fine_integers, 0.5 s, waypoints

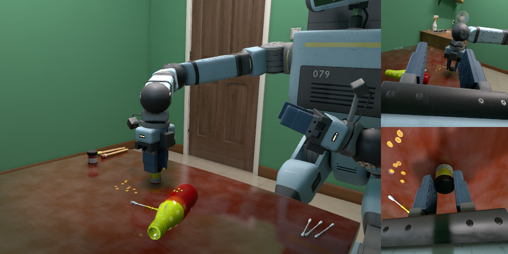R 716 -266 44, 0 0 -100, -100 -8 0, 27. L 648 42 212, 45 -82 34, -88 -48 0, 49. Camera 1269 302 326, -75 -62 -22, -64 77 3
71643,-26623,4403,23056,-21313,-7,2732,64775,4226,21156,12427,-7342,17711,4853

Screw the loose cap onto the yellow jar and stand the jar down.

71657,-26619,4329,23040,-21322,-11,4432,64797,4202,21136,12418,-7349,17696,4853
